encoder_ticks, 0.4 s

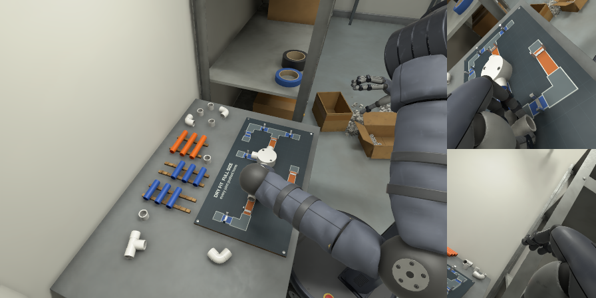R joints -47 39 -19 122 -4 33 13, 259 -102 152, 61 61 -50, 36 35 86, 96, tips 15 -12 123, 21 106 124, 4 106 125, -13 107 122, -28 104 102. L joints -45 36 23 114 78 -62 -75, 245 360 29, 3 2 -100, -51 86 0, 10, tips 15 -30 124, 16 -65 125, 6 -45 63, -10 -43 56, -22 -41 51. Torso joints 842. Camera -36 718 700, 54 -41 -73, -61 -79 -1
1514,2491,1836,3431,2007,2425,2199,96,15,-12,123,21,106,124,4,106,125,-13,107,122,-28,104,102,1541,2456,2311,3347,2935,1339,1193,10,15,-30,124,16,-65,125,6,-45,63,-10,-43,56,-22,-41,51,842

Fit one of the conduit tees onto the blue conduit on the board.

1514,2491,1836,3431,2007,2424,2199,96,15,-12,123,21,106,124,4,106,125,-13,107,122,-28,104,102,1553,2455,2293,3354,2917,1343,1211,0,16,-46,119,18,-50,120,6,-44,62,-10,-42,56,-21,-41,52,842
